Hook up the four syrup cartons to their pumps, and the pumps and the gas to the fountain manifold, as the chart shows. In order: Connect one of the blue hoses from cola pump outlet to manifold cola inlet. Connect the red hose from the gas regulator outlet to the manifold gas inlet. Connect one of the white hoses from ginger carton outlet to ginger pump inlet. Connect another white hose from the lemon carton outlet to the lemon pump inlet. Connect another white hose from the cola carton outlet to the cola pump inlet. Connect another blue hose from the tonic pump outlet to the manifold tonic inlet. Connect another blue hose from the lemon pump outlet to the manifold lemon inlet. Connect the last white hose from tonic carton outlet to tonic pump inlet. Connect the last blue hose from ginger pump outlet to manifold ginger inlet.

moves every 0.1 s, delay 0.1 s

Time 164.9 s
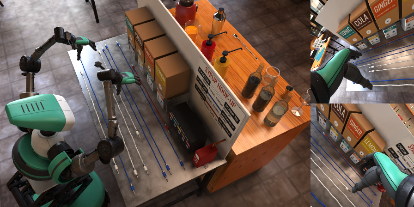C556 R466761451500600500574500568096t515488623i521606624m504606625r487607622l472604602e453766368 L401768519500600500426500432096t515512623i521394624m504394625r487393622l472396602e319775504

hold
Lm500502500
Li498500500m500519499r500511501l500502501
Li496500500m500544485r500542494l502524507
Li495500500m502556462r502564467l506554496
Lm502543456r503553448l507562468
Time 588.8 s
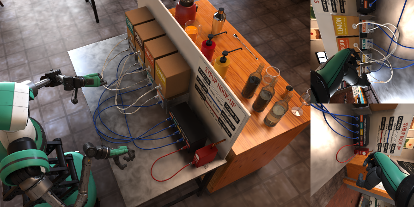C556 R473794359555568451567500574015t517526607i517568608m507544574r490540566l479539559e409810301 L418789484500568573400500501029t516484607i516422607m506457574r490460566l479461560e347802500

hold
hold
hold
hold
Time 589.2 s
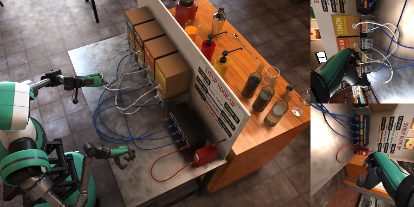C556 R473794359554568451567500574015t517526607i517568608m507544574r490540566l479539559e409810301 L419789484500568573400500501029t516484607i516422607m506457574r490460566l479461560e347802500

hold
hold
hold
hold
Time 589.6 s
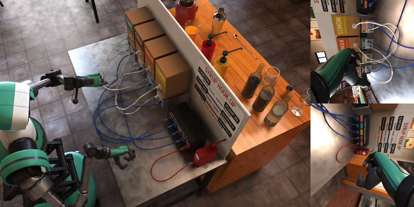C556 R473794359554568451567500574015t517526607i517568608m507544574r490540566l479539559e409810301 L419789484500568573400500501029t516484607i516422607m506457574r490460566l479461560e348802500

hold
hold
hold
hold
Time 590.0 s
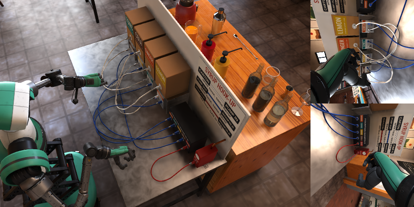C556 R473794359554568451567500574015t517526607i517568608m507544574r490540566l479539559e409810301 L419789484500568573400500501029t516484607i516422607m506457574r490460566l479461560e348802500

done
